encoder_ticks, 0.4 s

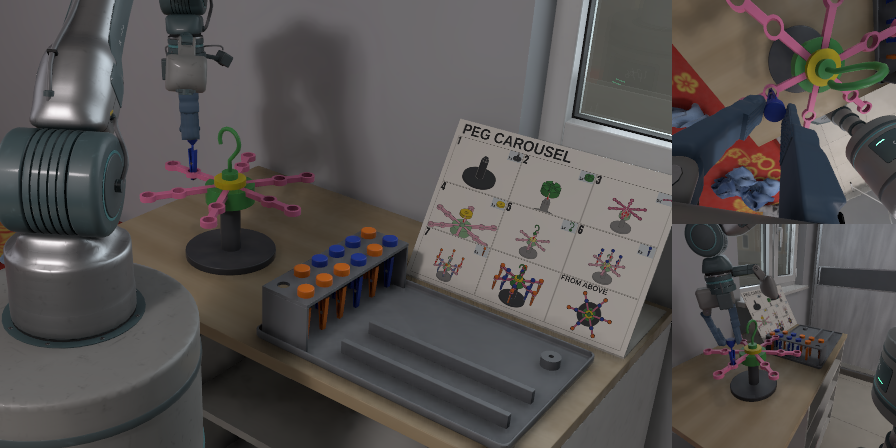R joints -21 46 77 -3 66 -103, 614 212 224, -12 -10 -99, -80 -57 16, 25. Torso joints 243. Base. Camera -744 -704 835, 82 37 -44, 43 -90 3
1808,2572,2925,2012,2794,878,25,243,0,0,2048

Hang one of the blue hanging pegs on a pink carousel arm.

1808,2594,2936,2011,2759,880,23,243,0,0,2048
